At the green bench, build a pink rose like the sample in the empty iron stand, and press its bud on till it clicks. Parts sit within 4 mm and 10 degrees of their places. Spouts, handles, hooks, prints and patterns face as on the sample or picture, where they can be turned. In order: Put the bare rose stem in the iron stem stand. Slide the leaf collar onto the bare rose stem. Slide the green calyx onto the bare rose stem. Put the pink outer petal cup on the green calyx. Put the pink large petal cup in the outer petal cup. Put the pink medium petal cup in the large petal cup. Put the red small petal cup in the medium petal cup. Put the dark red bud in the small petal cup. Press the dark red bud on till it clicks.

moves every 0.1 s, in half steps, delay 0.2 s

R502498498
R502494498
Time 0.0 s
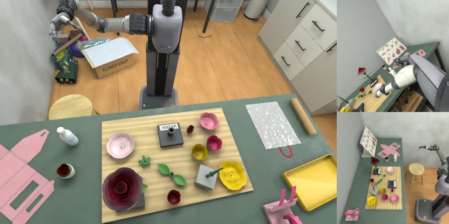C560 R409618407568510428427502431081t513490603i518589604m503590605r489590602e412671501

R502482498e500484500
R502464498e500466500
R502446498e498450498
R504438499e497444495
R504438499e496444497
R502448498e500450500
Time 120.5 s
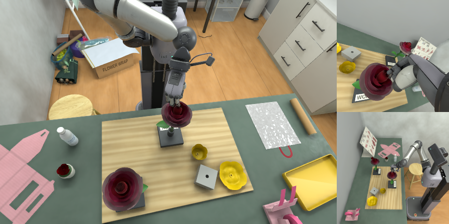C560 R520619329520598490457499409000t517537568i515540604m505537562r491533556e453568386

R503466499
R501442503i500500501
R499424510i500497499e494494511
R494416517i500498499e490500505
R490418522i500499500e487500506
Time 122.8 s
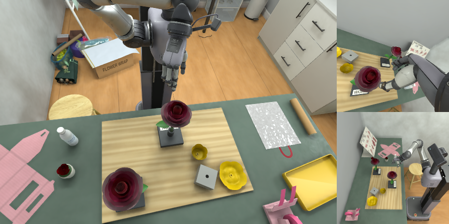C560 R517595336519598491457500410065t513500605i516582606m504573606r489564602e449567389

hold
hold
hold
hold
hold
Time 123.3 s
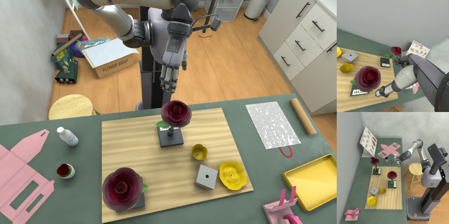C560 R517595336519598491457500410081t513490603i518589604m504589606r489589602e449567389

hold
hold
hold
hold
hold
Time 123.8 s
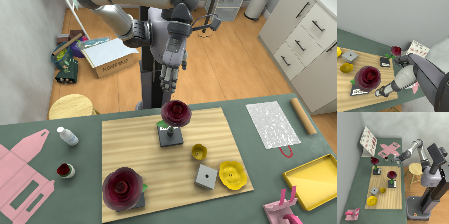C560 R517595336519598491457500410081t513490603i518589604m504589606r489590602e449567389

hold
hold
hold
hold
hold
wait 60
done
